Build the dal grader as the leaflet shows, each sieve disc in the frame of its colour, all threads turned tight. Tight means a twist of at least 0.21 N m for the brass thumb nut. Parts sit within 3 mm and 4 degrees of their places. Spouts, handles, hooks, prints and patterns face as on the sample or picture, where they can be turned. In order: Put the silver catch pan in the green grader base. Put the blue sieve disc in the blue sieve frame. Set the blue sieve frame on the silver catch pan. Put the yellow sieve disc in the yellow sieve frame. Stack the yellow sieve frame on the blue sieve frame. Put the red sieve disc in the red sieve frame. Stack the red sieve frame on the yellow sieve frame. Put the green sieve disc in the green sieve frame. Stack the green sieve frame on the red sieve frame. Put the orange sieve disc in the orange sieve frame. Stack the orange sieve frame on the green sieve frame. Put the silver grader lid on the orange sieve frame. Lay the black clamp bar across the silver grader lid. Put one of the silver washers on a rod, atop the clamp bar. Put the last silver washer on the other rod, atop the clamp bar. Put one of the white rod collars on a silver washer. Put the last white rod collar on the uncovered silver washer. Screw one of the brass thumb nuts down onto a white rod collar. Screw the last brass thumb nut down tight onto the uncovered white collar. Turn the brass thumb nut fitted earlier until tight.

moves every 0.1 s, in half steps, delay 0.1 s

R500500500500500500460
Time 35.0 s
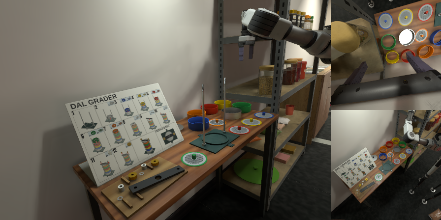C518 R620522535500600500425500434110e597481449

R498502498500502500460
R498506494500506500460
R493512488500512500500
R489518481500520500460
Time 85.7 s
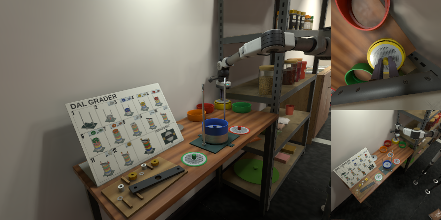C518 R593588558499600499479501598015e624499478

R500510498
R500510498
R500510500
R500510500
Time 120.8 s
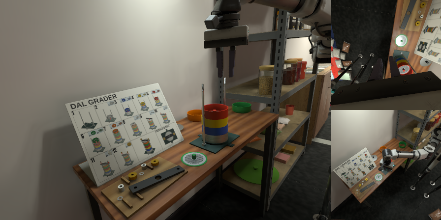C518 R542521389500600500412500547019e628486405

R487520511500506500500
R477536522500512500500
R468552528500514500500
R460568535500518500500
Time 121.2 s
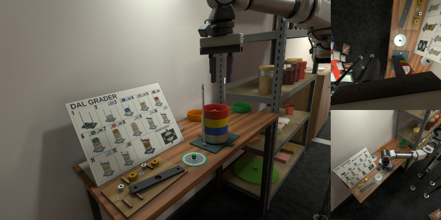C518 R538528393500600500416500554034e625490406

R456580537500520500500
R456586537500520500500e469538520
R460588535500518500500
R464592530500516500500
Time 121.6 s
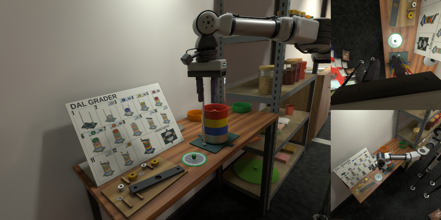C518 R528547401500600500424500565034e618499411

R468596528500514500500
R474598524498512502500
R477598520498512502500e485546513
R483600515500510500500e481546519
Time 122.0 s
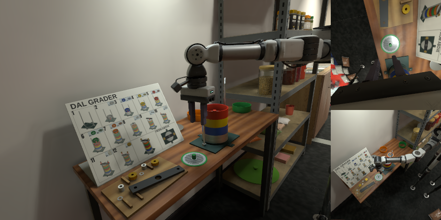C518 R523568406500600500431500572034e613510414

R485600513500506500500e485548521
R490590507500504500500
R494572504
R498552502
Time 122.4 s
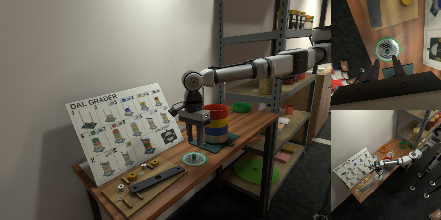C518 R520587408501600500434500575034e610520419

R500534500
R500516500
hold
R500498500
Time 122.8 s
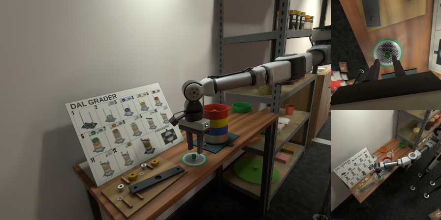C518 R520592408500600500434500575034e609523420

hold
hold
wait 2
R496506502
R494514502
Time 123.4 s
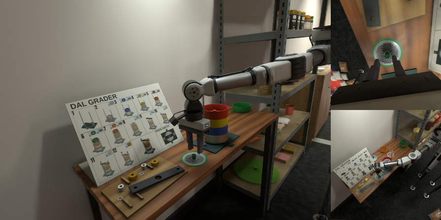C518 R520592408500600500434500575034e609523420

R492526503
R494530500
R496528502
R500520500
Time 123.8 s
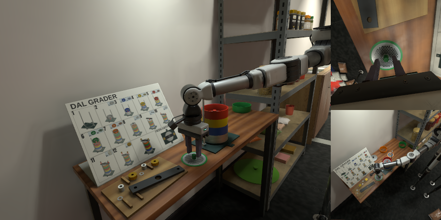C518 R519598409500600500434500575034e607526424

R500512500
R500504500
hold
hold
